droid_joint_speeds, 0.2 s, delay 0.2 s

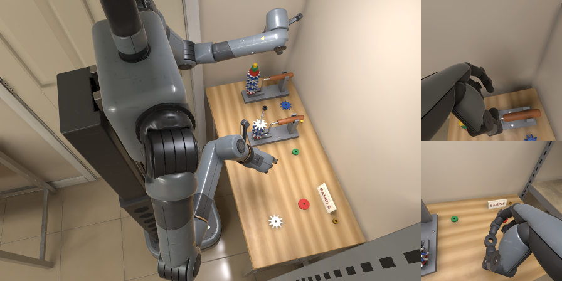R joints -14 40 -54 128 -25 -75 117, 366 -116 191, 20 38 -90, 72 -69 -12, 8, tips 17 28 108, 25 62 108, 6 44 65, -13 42 58. L joints 20 17 -14 94 -4 -107 120, 587 300 267, 30 -20 -93, 17 -95 26, 17, tips 17 -23 108, 26 -69 109, 6 -44 75, -13 -40 66. Torso joints 932. Base. Camera 72 -495 1129, 13 47 -87, 95 -30 -2

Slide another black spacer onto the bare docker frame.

[0.50, -0.71, -0.18, -0.37, 0.00, -0.49, -0.12, 0.94, 0.000, 0.000, 0.000, 0.000, 0.000, 0.000, 0.000, 0.000, 0.000, 0.000, 0.000, 0.000, 0.00, 0.00, 0.00, 0.00, 0.00, 0.00, 0.00, 0.82, 0.000, 0.000, 0.000, 0.000, 0.000, 0.000, 0.000, 0.000, 0.000, 0.000, 0.000, 0.000, -0.001, 0.000, 0.000, 0.00]
